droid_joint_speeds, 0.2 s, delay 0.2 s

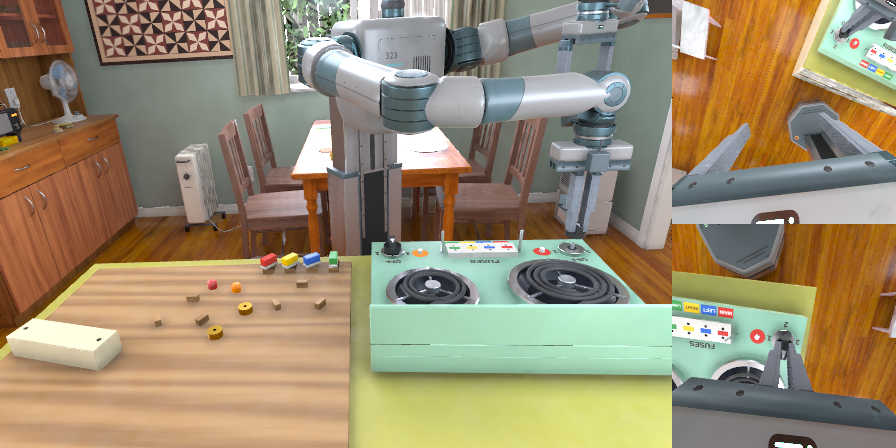R joints 83 8 -87 76 -97 91 -80, 657 36 122, 0 0 -100, 53 85 0, 12. L joints 109 55 -86 126 -69 99 -107, 459 264 329, 0 0 -100, 0 -100 0, 128. Torso joints 777. Base. Camera 1165 -752 507, -82 40 -40, 46 89 -5

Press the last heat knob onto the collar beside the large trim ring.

[0.00, 0.01, 0.00, 0.02, 0.00, 0.00, 0.00, 1.00, 0.00, 0.00, 0.00, 0.00, 0.00, 0.00, 0.00, 0.00, 0.000, 0.000, 0.000, 0.00]
